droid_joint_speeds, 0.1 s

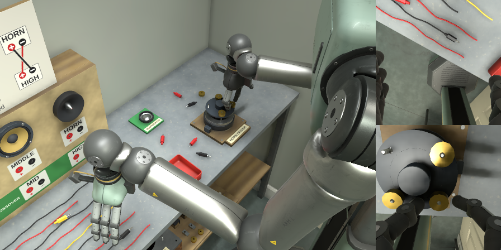R joints -20 10 4 116 58 -103 51, 307 -366 110, -1 0 -100, -32 -95 0, 35, tips 0 -27 145, 23 102 129, 0 25 147, -23 102 129. L joints 10 3 -10 104 11 -114 90, 501 194 201, 0 0 -100, 0 -100 0, 126, tips 0 76 145, 23 -74 147, 0 -74 147, -23 -74 147. Torso joints 923. Base. Camera 226 616 1001, 17 -67 -72, -97 -25 1

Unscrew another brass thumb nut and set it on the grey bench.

[0.00, 0.00, 0.00, 0.00, 0.00, 0.00, 0.00, 0.72, 0.000, 0.000, 0.000, 0.000, 0.000, 0.000, 0.000, 0.000, 0.000, 0.000, 0.000, 0.000, 0.00, 0.00, 0.00, 0.00, 0.00, 0.00, 0.00, 0.00, 0.000, 0.000, 0.000, 0.000, 0.000, 0.000, 0.000, 0.000, 0.000, 0.000, 0.000, 0.000, 0.000, 0.000, 0.000, 0.00]
